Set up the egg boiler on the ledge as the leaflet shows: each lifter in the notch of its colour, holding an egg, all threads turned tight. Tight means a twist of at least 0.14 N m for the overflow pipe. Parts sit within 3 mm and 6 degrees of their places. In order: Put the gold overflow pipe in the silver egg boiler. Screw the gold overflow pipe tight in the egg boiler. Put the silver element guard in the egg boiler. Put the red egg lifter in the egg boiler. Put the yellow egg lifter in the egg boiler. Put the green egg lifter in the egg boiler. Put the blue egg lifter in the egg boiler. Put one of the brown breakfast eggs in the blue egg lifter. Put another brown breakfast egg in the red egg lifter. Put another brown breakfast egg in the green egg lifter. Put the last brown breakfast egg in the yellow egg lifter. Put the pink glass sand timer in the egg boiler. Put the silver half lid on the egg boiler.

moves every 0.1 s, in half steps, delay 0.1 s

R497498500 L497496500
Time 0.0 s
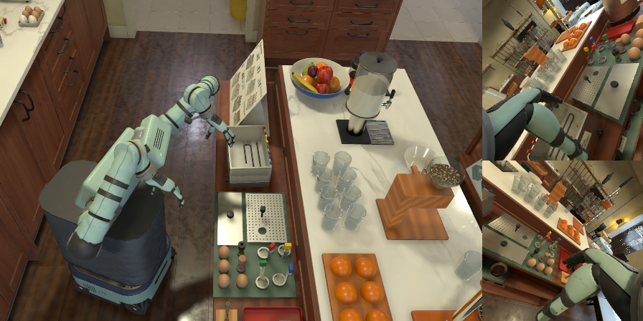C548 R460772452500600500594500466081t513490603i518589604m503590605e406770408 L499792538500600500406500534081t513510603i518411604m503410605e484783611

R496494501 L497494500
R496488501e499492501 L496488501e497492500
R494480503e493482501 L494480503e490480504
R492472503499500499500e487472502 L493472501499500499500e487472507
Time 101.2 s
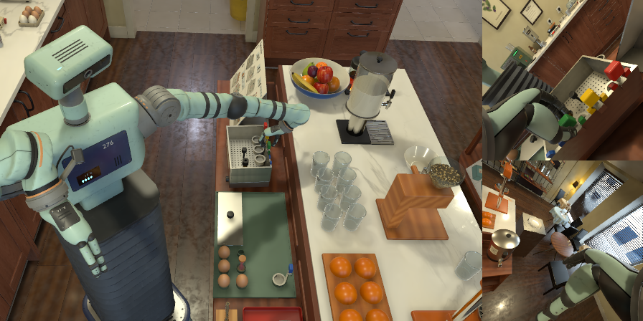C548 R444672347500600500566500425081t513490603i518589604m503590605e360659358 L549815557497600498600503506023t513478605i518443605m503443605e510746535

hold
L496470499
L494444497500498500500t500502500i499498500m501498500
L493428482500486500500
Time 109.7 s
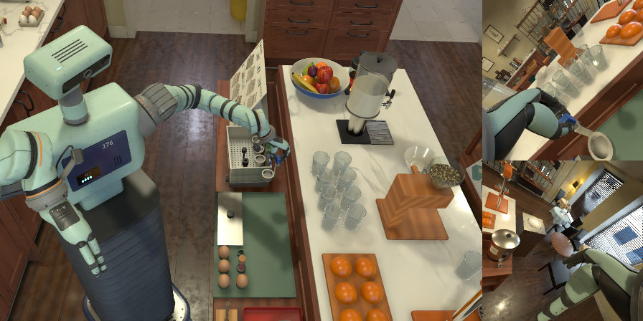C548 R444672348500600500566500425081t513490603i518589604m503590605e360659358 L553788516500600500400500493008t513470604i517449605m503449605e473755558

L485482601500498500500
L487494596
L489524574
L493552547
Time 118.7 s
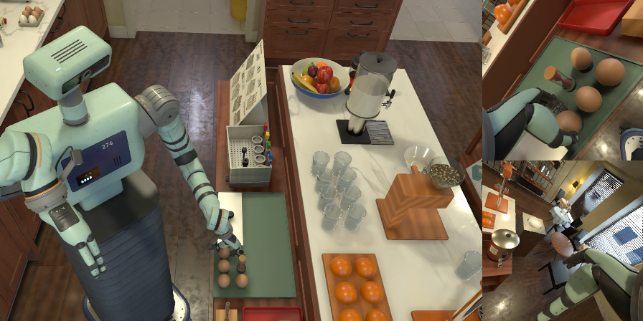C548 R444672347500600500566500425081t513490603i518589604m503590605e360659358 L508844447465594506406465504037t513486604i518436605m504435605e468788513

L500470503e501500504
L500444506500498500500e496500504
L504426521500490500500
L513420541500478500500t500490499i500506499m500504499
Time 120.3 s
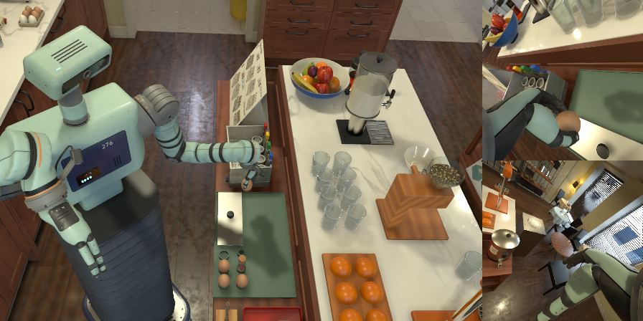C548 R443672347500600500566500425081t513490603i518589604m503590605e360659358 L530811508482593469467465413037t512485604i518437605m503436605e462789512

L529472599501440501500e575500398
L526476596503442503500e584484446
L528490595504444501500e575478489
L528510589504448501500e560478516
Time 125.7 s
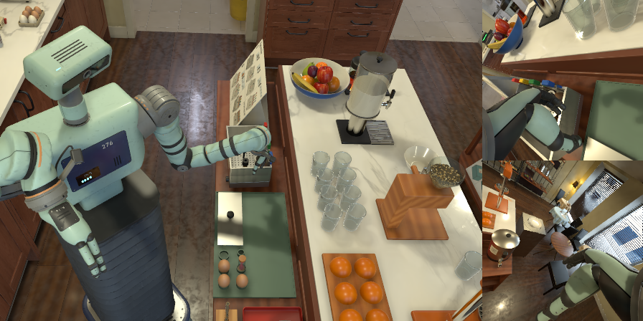C548 R444672347500600500566500425081t513490603i518589604m503590605e360659358 L536813518475594477446467423050t513492604i517430605m503430605e463789511

L478504439497566500500e469488562
L475504439499568501500e476486555
L477504438499568501500
L478504439497566500500
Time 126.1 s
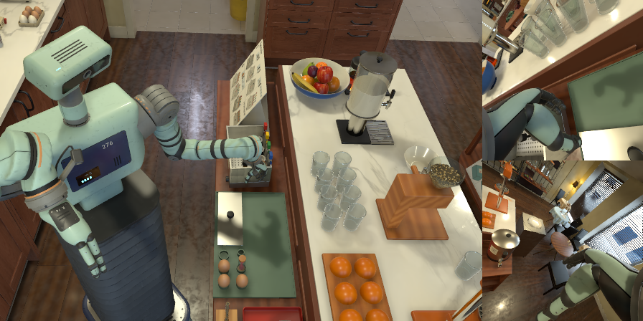C548 R443672347500600500566500425081t513490603i518589604m503590605e360659358 L531815505467594493415467459050t513492604i517430605m503430605e458786522

L478504439496566501500
L477504438496566501500
L477502438497568500500
L475502439499568501500
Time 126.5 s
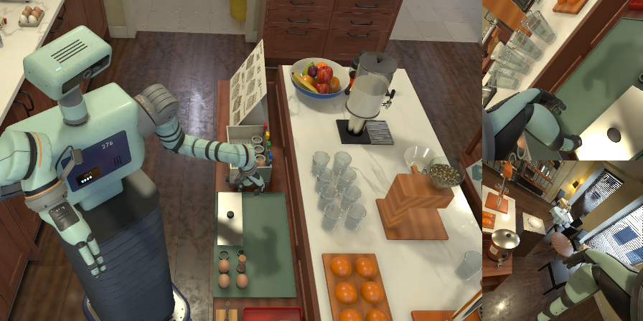C548 R444672347500600500566500425081t513490603i518589604m503590605e360659358 L527816492468594509406467506050t513492604i517430605m503430605e458784528

L475504439499566501500
L475504439497566500500
L475504439497566500500
L477504441499566501500
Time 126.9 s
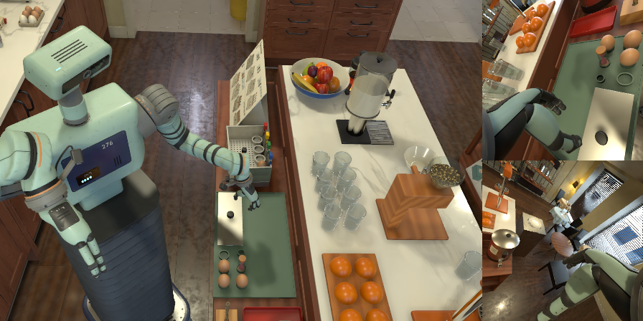C548 R444672347500600500566500425081t513490603i518589604m503590605e360659358 L522817479476594523420467551050t513492604i517430605m503430605e463782531

L477504441499568501500
L475502439499568501500
L474502441499566501500
L474504441499566501500
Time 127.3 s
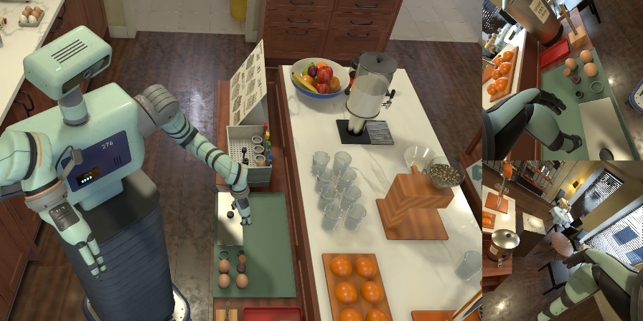C548 R444672347500600500566500425081t513490603i518589604m503590605e360659358 L517818466490594533456466583050t513492604i517430605m503430605e471781530

L474504441499566501500e535500476
L474502444499566501500e534502471
L474502444499566501500e538500470
L475504442499566501500e541498464
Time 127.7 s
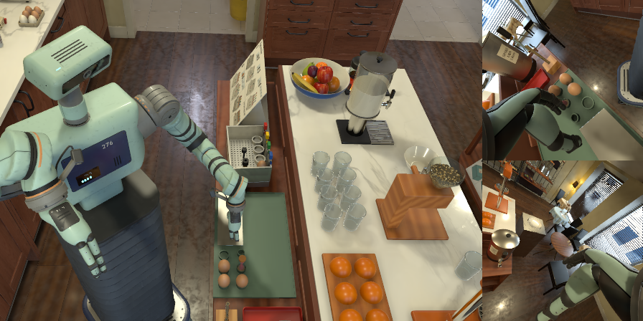C548 R444672347500600500566500425081t513490603i518589604m503590605e360659358 L513819453507594533502466594050t513492604i517430605m503430605e479781524

L475502442499566501500e539498460
L475502445499566501500e536498454
L477508446499564501500e531500452
L478526451499560501500e518504450
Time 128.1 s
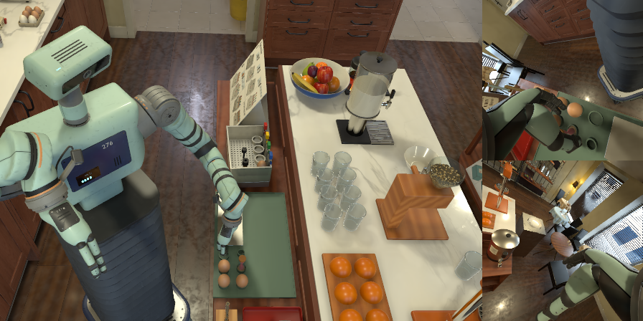C548 R444672347500600500566500425081t513490603i518589604m503590605e360659358 L508821440522594526548467581050t513492604i517430605m503430605e487781514

L480544458499552501500e505508455
L486546475499530501500e494510469
L493540490499512499500
L497522500499504499500
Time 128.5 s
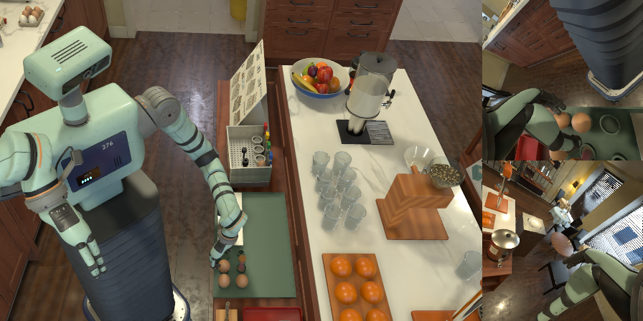C548 R444672347500600500566500425081t513490603i518589604m503590605e360659358 L506831433527594519567467566050t513492604i517430605m503430605e487782506

hold
L500498503
hold
L499500501
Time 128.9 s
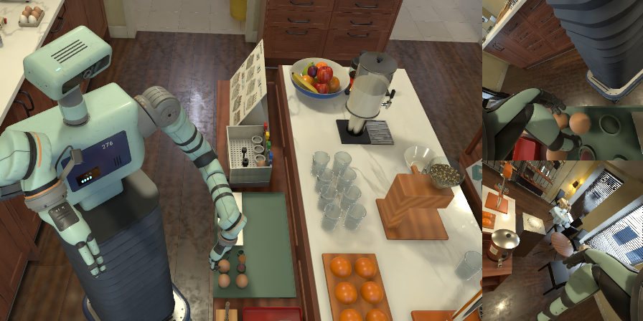C548 R444672347500600500566500425081t513490603i518589604m503590605e360659358 L506832434527594519568467566050t513492604i517430605m503430605e487783506

L500512503
L501526504
L501534504
L500538503
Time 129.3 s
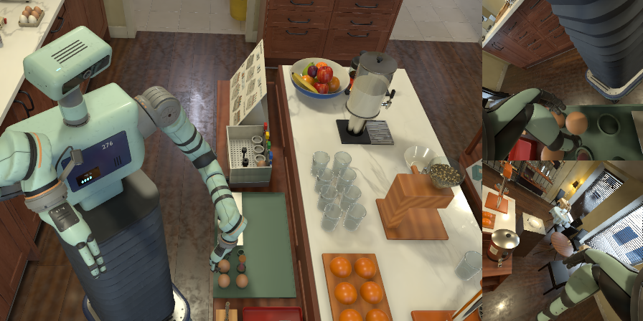C548 R444672347500600500566500425081t513490603i518589604m503590605e360659358 L506838434527594519567468566050t513492604i517430605m503430605e485783506

L499534501
L499526501
L499514501
hold
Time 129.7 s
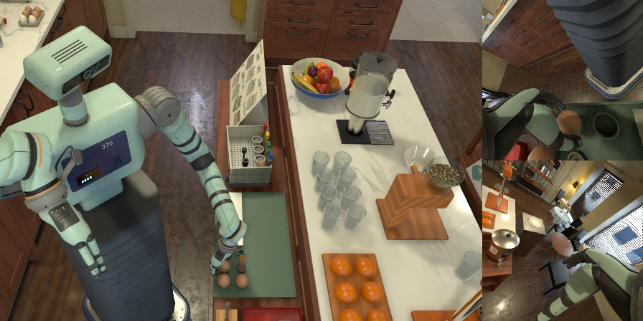C548 R444672347500600500566500425081t513490603i518589604m503590605e360659358 L506844434527594519567468566050t513492604i517430605m503430605e484784505

hold
Lt500496500i500503500m501502500
Lt500494500i500505500m501505500
Li500505500
Lt500495500i500505500m500505500
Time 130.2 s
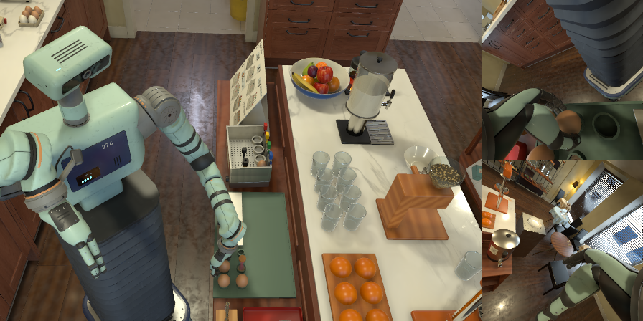C548 R444672347500600500566500425081t513490603i518589604m503590605e360659358 L506844434527594519567467566042t513488604i517434605m504433605e484784505

Li500505500m500504500
Lt500501500i501500500m500504500
Lt500497500i500502500m499500500
Lt500492500i500504500m500501500
Lt500488499i500507499m500502499
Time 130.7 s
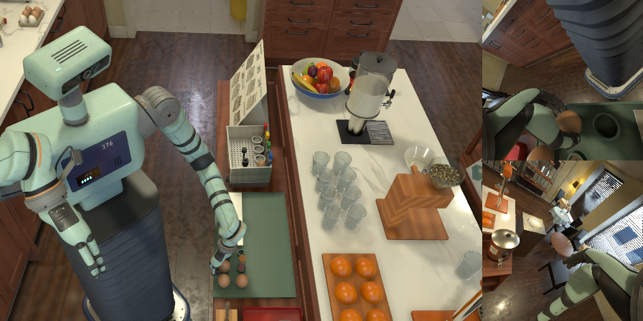C548 R443672347500600500566500425081t513490603i518589604m503590605e360659358 L506844434527594519567467566039t513487604i518436605m503435605e484784505

hold
L499498501t500489498i500508498m500505499
hold
hold
L499472501i499507499
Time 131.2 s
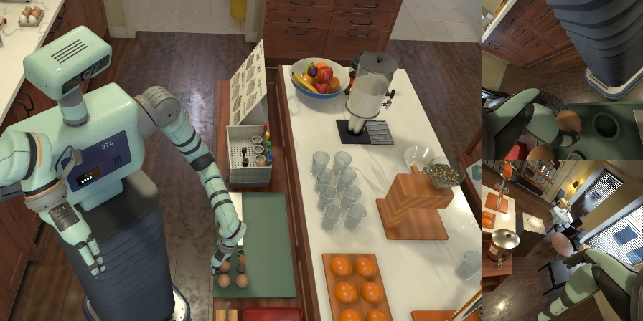C548 R444672347500600500566500425081t513490603i518589604m503590605e360659358 L506844434527594519567467566037t513486604i518437605m503436605e484784505

L500444503e507496510
L500424511
L503414523
L509418545501498501500
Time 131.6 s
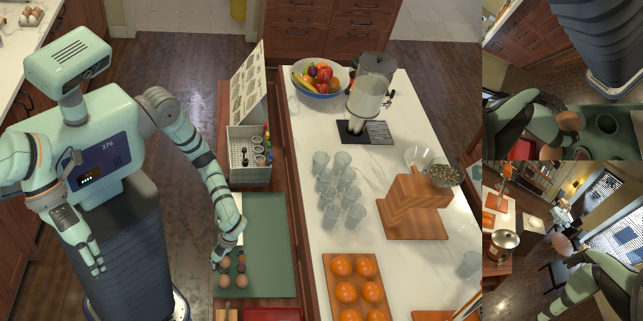C548 R444672347500600500566500425081t513490603i518589604m503590605e360659358 L506831436527594518567468566037t513485604i518437605m503436605e487782510

L512430565
L516448583501498501500e506470573
L519466597501496501500e492470582
L521476602e484466585
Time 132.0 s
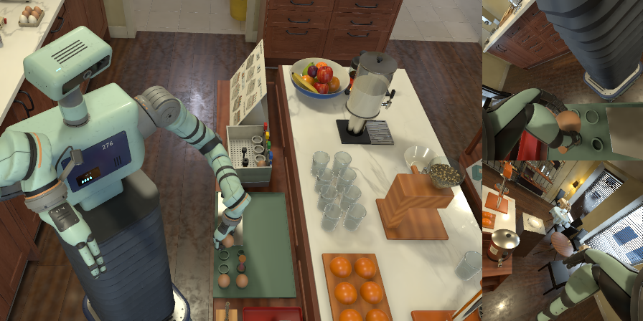C548 R444672347500600500566500425081t513490603i518589604m503590605e360659358 L509818451527594519567468567037t513485604i518437605m503436605e489775526

L521482604501498501500e478464582
L521486604501498501500
L521486604501496501500
L519484603e464460568
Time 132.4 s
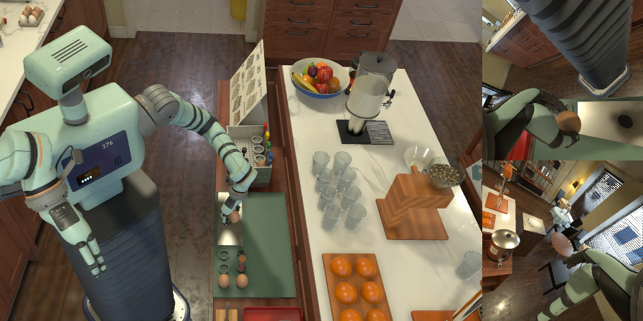C548 R444672347500600500566500425081t513490603i518589604m503590605e360659358 L514815471526595519566468568037t513485604i518437605m503436605e485769539

L518484605501498499500e459464558
L519486606501498499500e459464553
L519486603501496501500e464464546
L519484603e466464540
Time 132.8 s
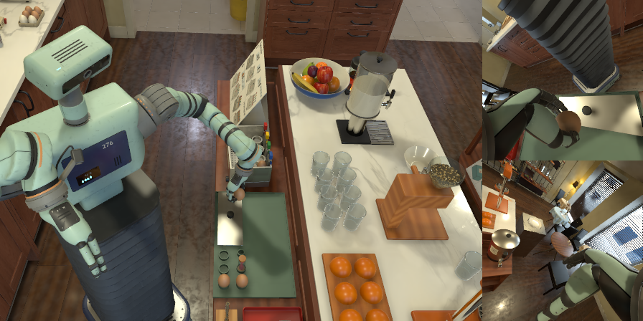C548 R444672347500600500566500425081t513490603i518589604m503590605e360659358 L519812497525595520564469570037t513485604i518437605m503436605e474758555

L519484603e469468534
L519486603503498500500e472470529
L521486602503496500500e476472524
L521484602e480474520
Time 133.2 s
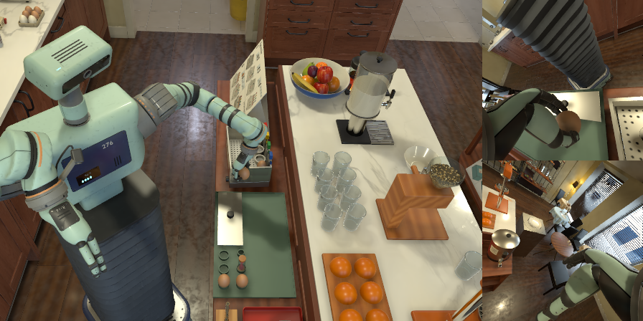C548 R444672348500600500566500425081t513490603i518589604m503590605e360659358 L523810517524595520563469571037t513485604i518437605m503436605e469753561

L519484603501498499500e485478516
L519484603501496499500e493478513
L519484603e501480510
L521484602503498500500e507482507
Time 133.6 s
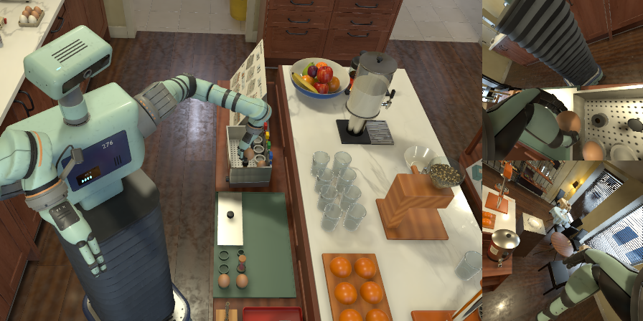C548 R444672348500600500566500425081t513490603i518589604m503590605e360659358 L528806543523595520561469573037t513485604i518437605m503436605e466747565

L521486602501498501500e516484504
L521488602501496501500
L519492600
L518508593
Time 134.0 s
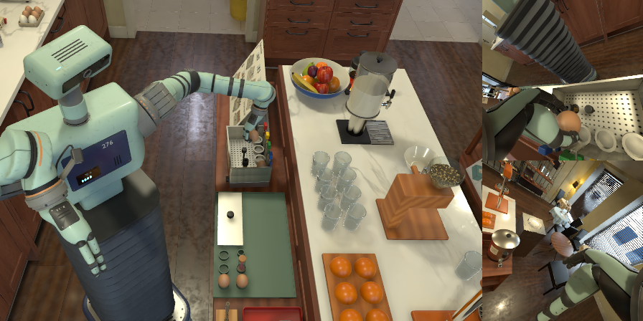C548 R444672348500600500566500425081t513490603i518589604m503590605e360659358 L533804566522595520560470574037t513485604i518437605m503436605e471743565

L515528582504498499500
L512548559
L507564538503498500500
L502562518
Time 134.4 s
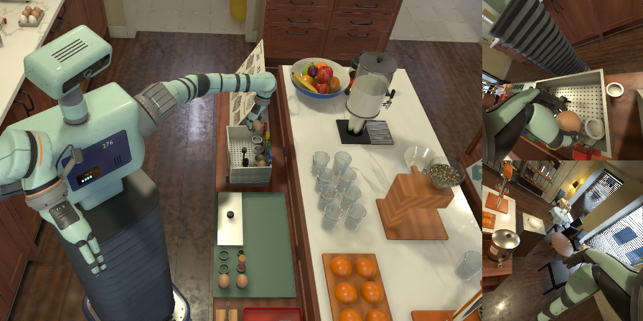C548 R444672348500600500566500425081t513490603i518589604m503590605e360659358 L537812582522595521559470575037t513485604i518437605m503436605e481748559

L499546504
L499524499
L497506497503500500500
hold
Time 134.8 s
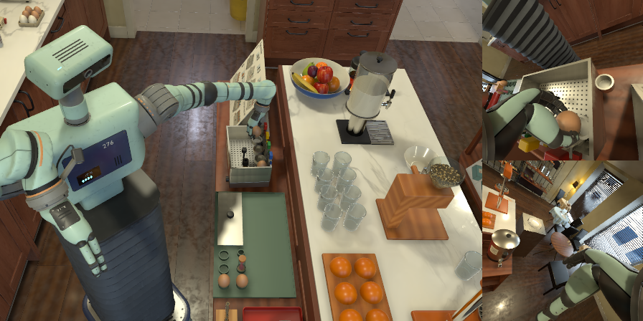C548 R444672348500600500566500425081t513490603i518589604m503590605e360659358 L537821584522595521559470575037t513485604i518437605m503436605e484750556

hold
L504512501
L510526504
L511528503
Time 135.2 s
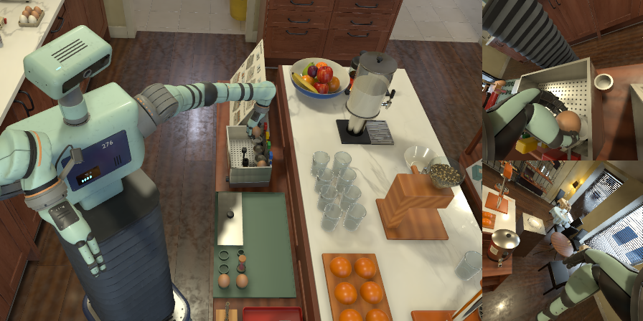C548 R443672348500600500566500425081t513490603i518589604m503590605e360659358 L537824584522595522559469575037t513485604i518437605m503436605e489751553

L507526501
L503520503
L497514497e556482463
L494506494e534488477
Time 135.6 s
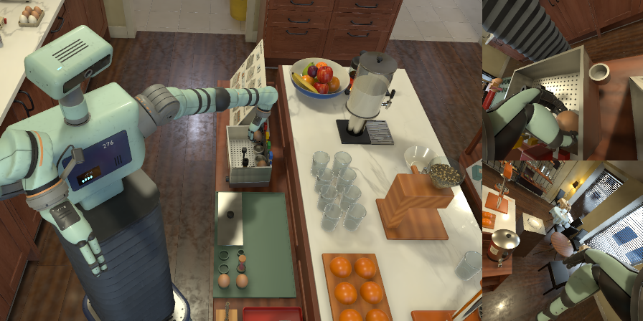C548 R444672348500600500566500425081t513490603i518589604m503590605e360659358 L539830585522595522559469575037t513485604i518437605m503435605e501748545

hold
hold
hold
Lt500491499i500505499m501503499
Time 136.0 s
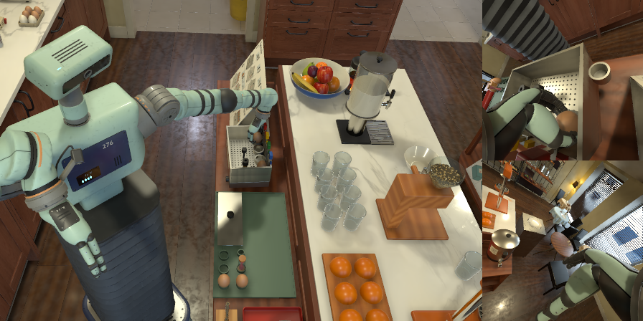C548 R444672347500600500566500425081t513490603i518589604m503590605e360659358 L539830584522595522559469575037t513486604i518437605m503436605e502748544

Lt500497500i500501500m500501500
Lt500501500i500499500m500499500
Lt500501500i500498500m500498500
Lt500502500i500498500m500498500
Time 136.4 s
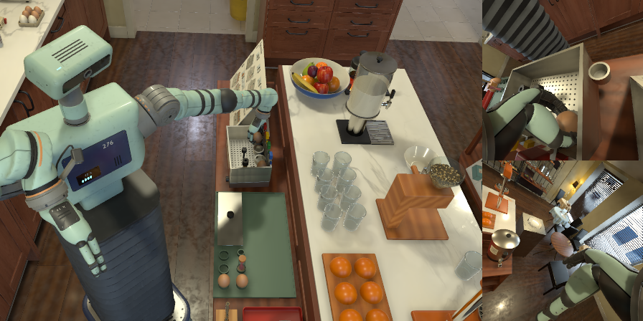C548 R444672348500600500566500425081t513490603i518589604m503590605e360659358 L539830585522595522559469575038t512487604i518437605m503435605e502748544

Lt500502500i500497500m500497500
Lt500503500i500497500m500497500
L499496499
Li500498500
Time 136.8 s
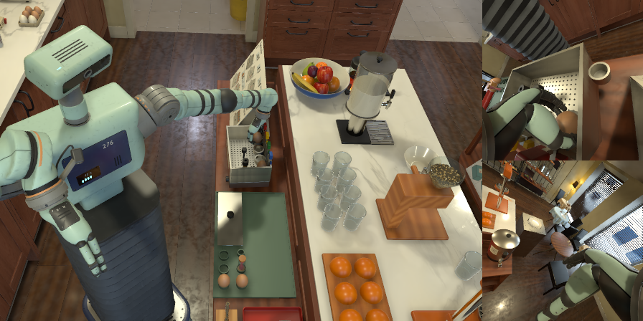C548 R444672348500600500566500425081t513490603i518589604m503590605e360659358 L539830584522595522559469575046t512491604i518432605m503431605e502748544

Lt501500500
hold
Li500499500
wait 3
L500482500e449524532
L499466501e423528547
L493458501e442512539
